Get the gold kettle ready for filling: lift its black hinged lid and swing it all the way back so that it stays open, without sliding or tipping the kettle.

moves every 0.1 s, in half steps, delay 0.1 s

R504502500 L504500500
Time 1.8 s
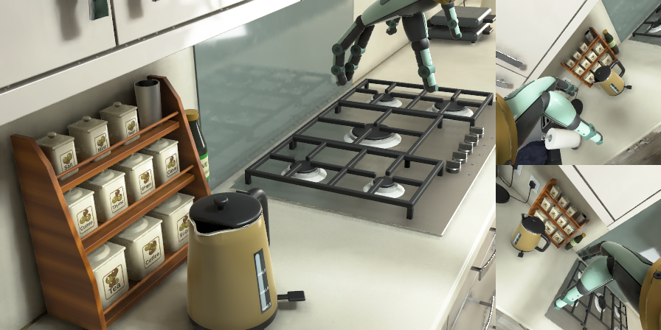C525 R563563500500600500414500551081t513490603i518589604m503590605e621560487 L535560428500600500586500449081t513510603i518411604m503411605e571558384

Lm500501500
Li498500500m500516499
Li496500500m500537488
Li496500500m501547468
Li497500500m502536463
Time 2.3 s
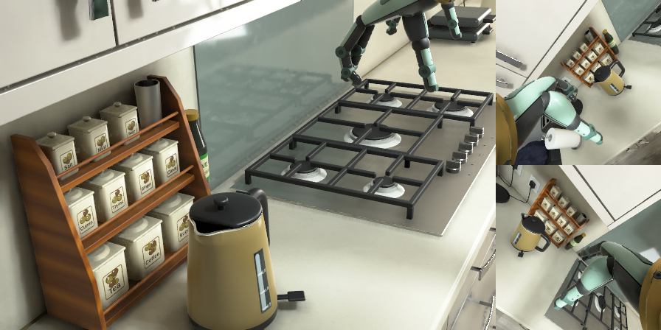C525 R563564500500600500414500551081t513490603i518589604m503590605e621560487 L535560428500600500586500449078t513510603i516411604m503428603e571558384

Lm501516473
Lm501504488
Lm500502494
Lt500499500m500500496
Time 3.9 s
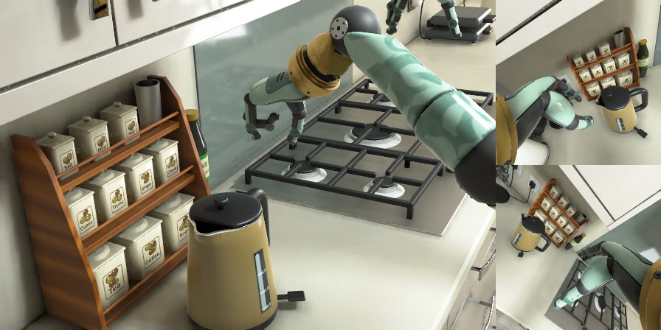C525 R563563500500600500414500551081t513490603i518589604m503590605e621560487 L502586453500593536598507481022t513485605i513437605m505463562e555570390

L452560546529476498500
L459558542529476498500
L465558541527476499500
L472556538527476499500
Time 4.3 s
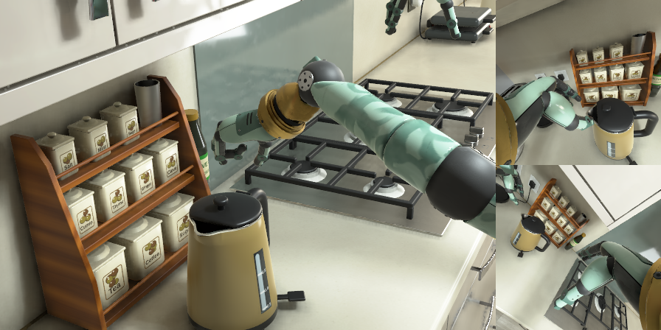C525 R563563500500600500414500551081t513490603i518589604m503590605e621560487 L491599464495585553600506500023t513485605i513436605m505463562e550577396

L480554534528478496500
L483554532528478496500
L489546526524480498500
L497534520518484499500
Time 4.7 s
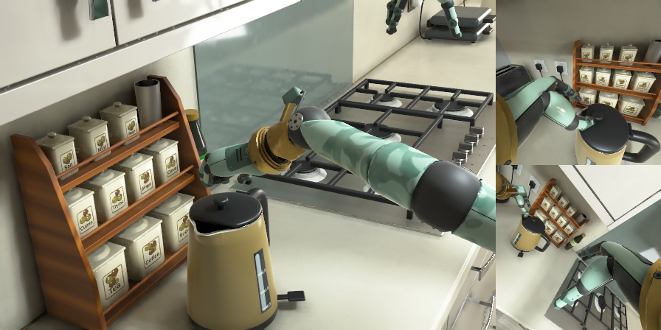C525 R563563500500600500414500551081t513490603i518589604m503590605e621560487 L485611473487573567598502517023t513486605i513436605m505463562e548583401

L503520510511490499500
L505508502
hold
hold
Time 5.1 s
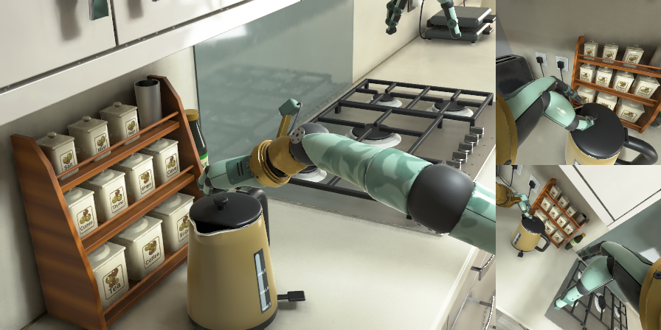C525 R563563500500600500414500551081t513490603i518589604m503590605e621560487 L484615475483569571597500523023t513485605i513436605m505463562e548585403

hold
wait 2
L509500495
L511500494
R505502497
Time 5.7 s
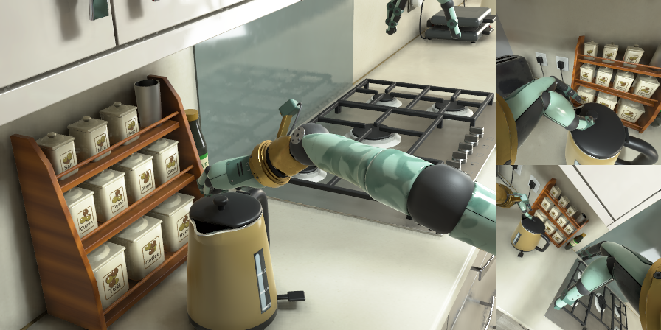C525 R563563500500600500414500551081t513490603i518589604m503590605e621560487 L484615475483569571597500523023t513485605i513436605m505463562e548585403

hold
hold
L503514505
L500528513
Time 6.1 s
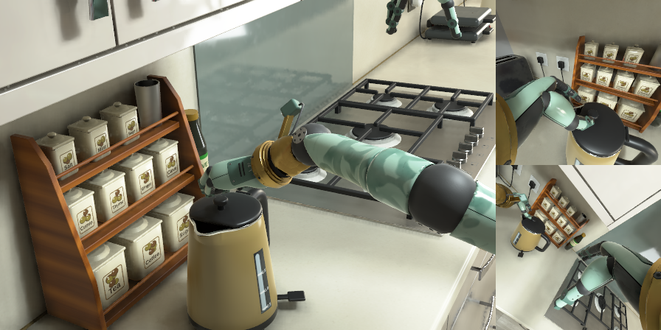C525 R563563500500600500414500551081t513490603i518589604m503590605e621560487 L485615475483569571597500523023t513485605i513436605m505463562e548585402

L499536519
L499536519
L500530513
L503520510
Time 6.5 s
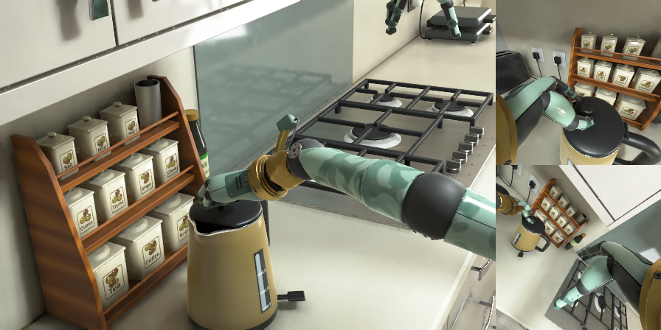C525 R563563500500600500414500551081t513490603i518589604m503590605e621560487 L483622479483569571597500523023t513485605i513436605m505463562e547590407

L506510503
hold
hold
hold
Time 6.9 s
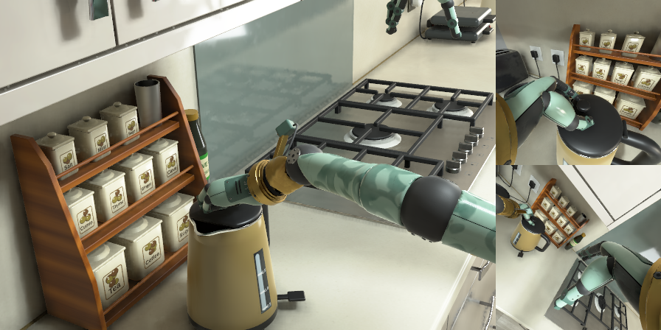C525 R563563500500600500414500551081t513490603i518589604m503590605e621560487 L483624481483569571597500523023t513485605i513436605m505463562e547592410

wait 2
Lt500494500i500505500
hold
Lt500494500i500505500
Lt500495500i500505500
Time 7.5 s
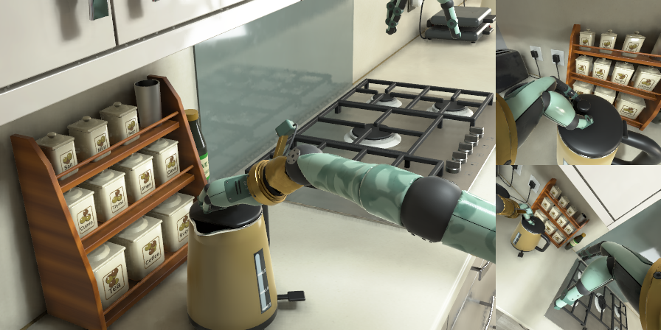C525 R563563500500600500414500551081t513490603i518589604m503590605e621560487 L483624481483569571597500523018t513482605i513439605m505463562e547592410

Lt500496500i500505500
Lt500496500i500505500
Lt500496500i500505500
Lt500496500i500505500
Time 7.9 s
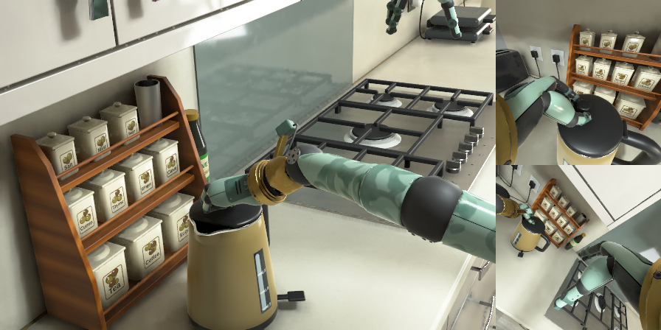C525 R563563500500600500414500551081t513490603i518589604m503590605e621560487 L483624481483569571597500523010t513477605i513445605m505463562e547592410

hold
Lt500496499i500504499m500500499
L507498496499500503500m500500497
L508494498495498507500t500494498i501506498
L510488501489496513500t500495499i501505499m500500497
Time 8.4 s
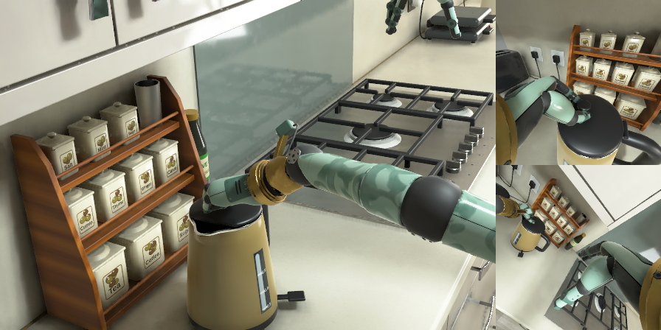C525 R563563500500600500414500551081t513490603i518589604m503590605e621560487 L483624481482569570597501524006t513474605i513448605m505463561e547592410

L512480505485496519500
L513478507481496524500
L515478510478496526500
L516478512478498526500
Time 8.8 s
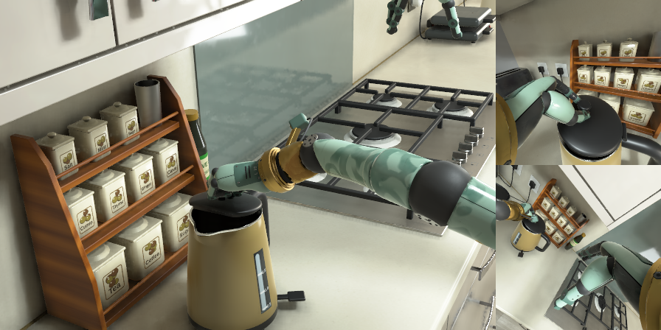C525 R564563500500600500414500551081t513490603i518589604m503590605e621560487 L484621482471573562595516525004t513473604i513450605m505463558e550589413

L514480513478500527500t500496499i500503499m500500499
L515480515478500530500
L517480516477500528500
L516482517478502527500
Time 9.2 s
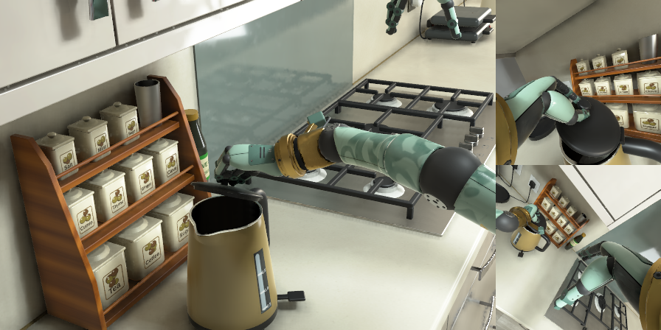C525 R563563500500600500414500551081t513490603i518589604m503590605e621560487 L486615485453574547588543520001t513471604i513451605m505463558e555588419

L516486517478504527500
L516488517477504528500
L516490517476504527500
L516492517478506526500
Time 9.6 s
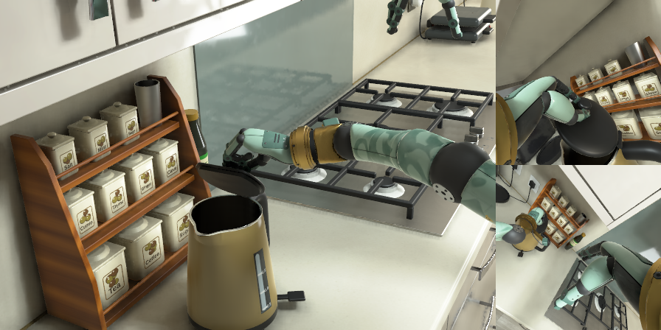C525 R564563500500600500414500551081t513490603i518589604m503590605e621560487 L488612489440571537579561511002t514471604i513450605m505463558e559589425

L516494517478508526500
L517496518476510527500
L517498518475510525500
L515500515477508521500
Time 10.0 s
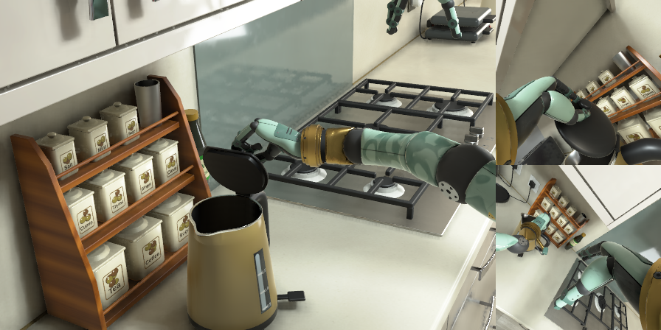C525 R564563500500600500414500551081t513490603i518589604m503590605e621560487 L491610495427563528563577492002t514471604i513449605m505463558e563592430

L513502511481508519500
L510502506485508515500
L508500502490506510500
L505500497494504506500t497498500
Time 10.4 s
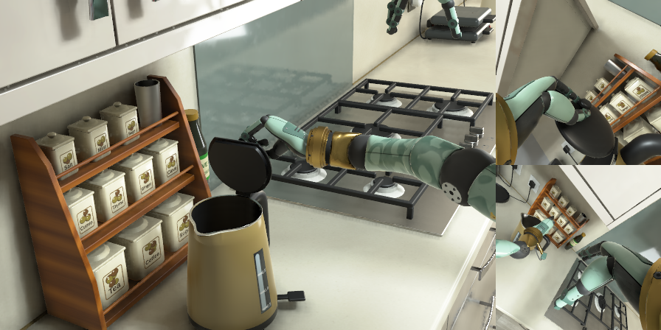C525 R564564500500600500414500551081t513490603i518589604m503590605e621560487 L493610498421557524552582478003t514471604i513449605m505463558e564594432

hold
L505500497498500501500
hold
hold
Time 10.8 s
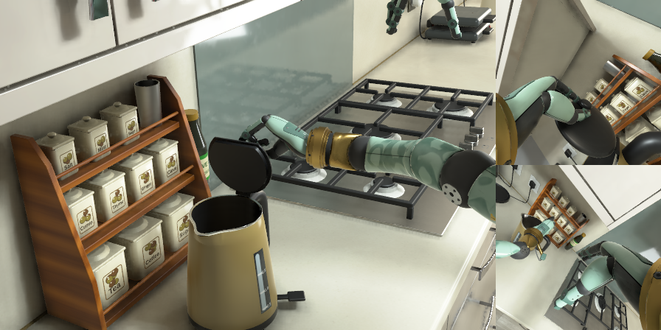C525 R563563500500600500414500551081t513490603i518589604m503590605e621560487 L493610498420556523551583475003t515471605i513449606m505463558e565594432

hold
Lt498499499i500503499
Lt500501500i500501500
Lt500502500i500498500
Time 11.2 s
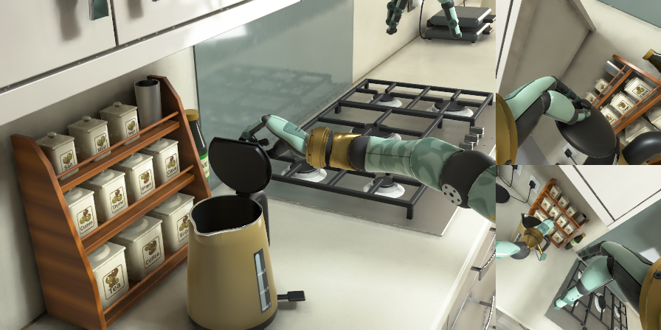C525 R563563500500600500414500551081t513490603i518589604m503590605e621560487 L493610498420556523551583475003t515472604i513448606m505463558e565595432

Lt500503500i500497500
Lt500504500i500496499
Lt500509500i500492500m500500501
Lt499513500i500486499m500500502
Li500486499
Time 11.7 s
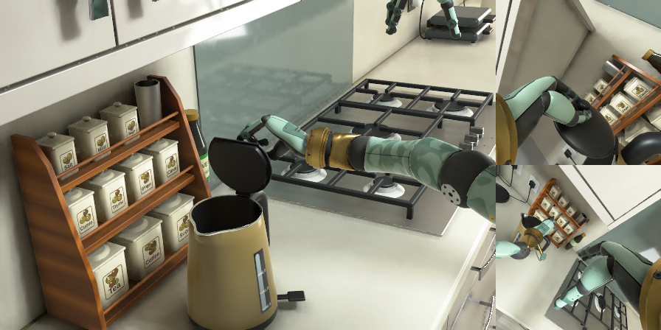C525 R563564500500600500414500551081t513490603i518589604m503590605e621560487 L493610499420556523551583475010t515476604i513443605m505463558e565595432

Lt499506500i500494500m500500503
Li500500501m500500503
L510496493t499501500i500503501
L524490498e499500498
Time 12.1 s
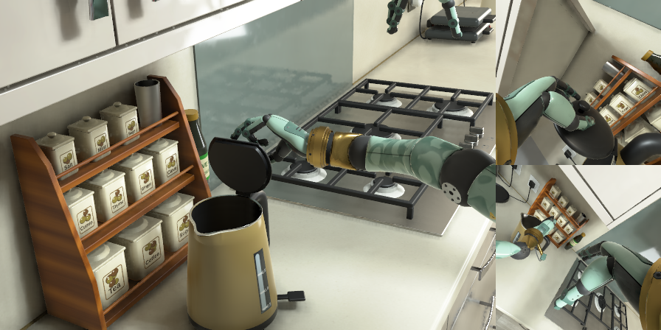C525 R564563500500600500414500551081t513490603i518589604m503590605e621560487 L493610499420556523550583475026t514486604i513432605m505463561e565594432

L544480501e501484493
L563470498e504468491
L573464492e504462486
L574462485e507458483
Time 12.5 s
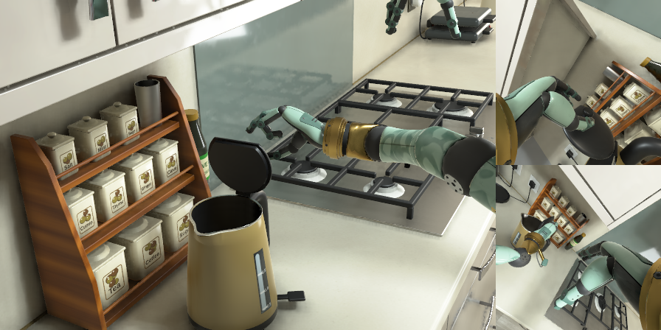C525 R563563500500600500414500551081t513490603i518589604m503590605e621560487 L502606500420556523550583475026t513487604i513434606m505463562e566589431

L566464478
L552472474
L534482479
L514492488
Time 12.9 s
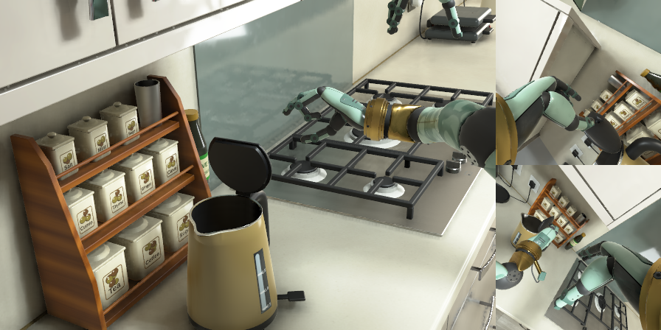C525 R564563500500600500414500551081t513490603i518589604m503590605e621560487 L516598497420555523550583475026t513487604i513434606m505463562e568578426

hold
hold
hold
hold
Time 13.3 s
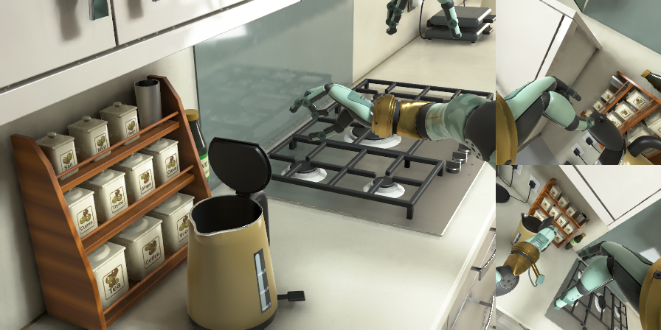C525 R563564500500600500414500551081t513490603i518589604m503590605e621560487 L518597496420556523550583475026t513487604i513434606m505463562e569576425

L503498494
L501498493
hold
hold
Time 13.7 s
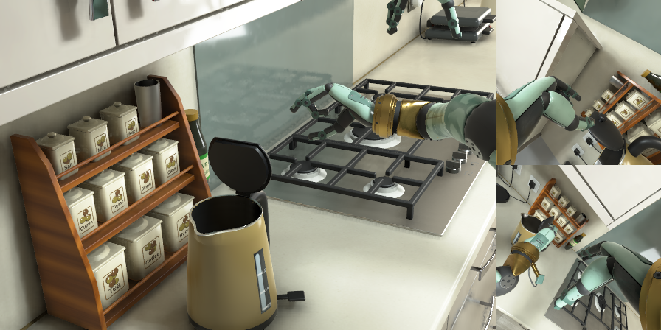C525 R564563500500600500414500551081t513490603i518589604m503590605e621560487 L518597496420556523550583475026t513487604i513434606m505463562e569576425

hold
hold
hold
hold
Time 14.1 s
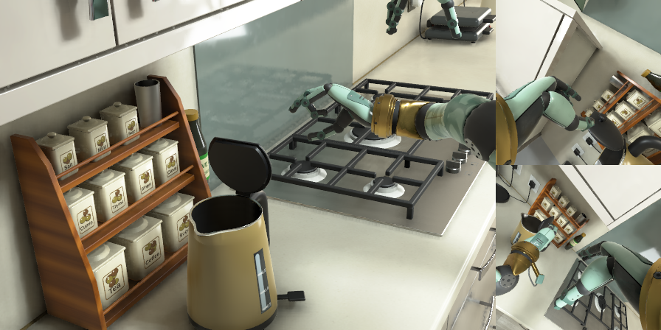C525 R563564500500600500414500551081t513490603i518589604m503590605e621560487 L517597496420556523550583475026t513487604i513434606m505463562e569576425

hold
hold
hold
hold
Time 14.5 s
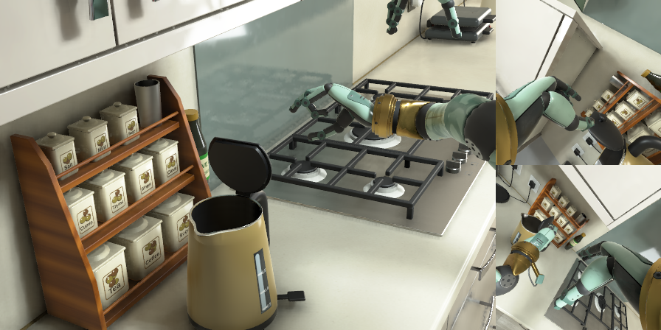C525 R564563500500600500414500551081t513490603i518589604m503590605e621560487 L518597496420556523550583475026t513487604i513434606m505463562e569576425

hold
hold
hold
hold
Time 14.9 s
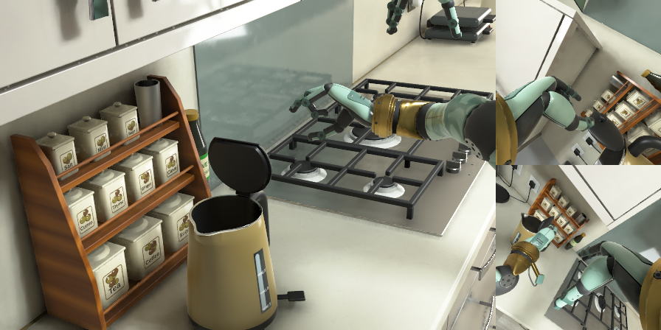C525 R564563500500600500414500551081t513490603i518589604m503590605e621560487 L518597496420556523550583475026t513487604i513434606m505463562e569576425

done
